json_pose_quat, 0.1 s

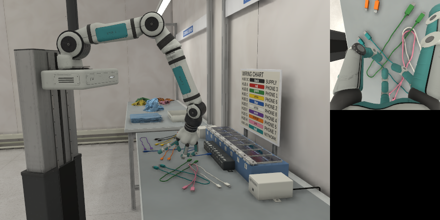R 494 177 939, -34 25 -91, 72 -55 -42, 30, tips 0 -23 132, 113 -36 129, 14 19 133, -14 19 133, -111 -36 131. Base. Camera 787 -1092 1366, -28 95 -16, 96 28 -3
{"arm": {"position": [0.494, 0.177, 0.939], "rotation": [0.192, -0.875, -0.433, 0.098], "gripper": 0.030, "thumb": [0.000, -0.023, 0.132], "index": [0.113, -0.036, 0.129], "middle": [0.014, 0.019, 0.133], "ring": [-0.014, 0.019, 0.133], "little": [-0.111, -0.036, 0.131]}, "base": [0.000, 0.000, 0.000]}

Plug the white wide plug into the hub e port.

{"arm": {"position": [0.489, 0.163, 0.939], "rotation": [0.194, -0.933, -0.296, 0.062], "gripper": 0.031, "index": [0.113, -0.037, 0.129], "ring": [-0.014, 0.019, 0.132], "little": [-0.113, -0.037, 0.129]}}
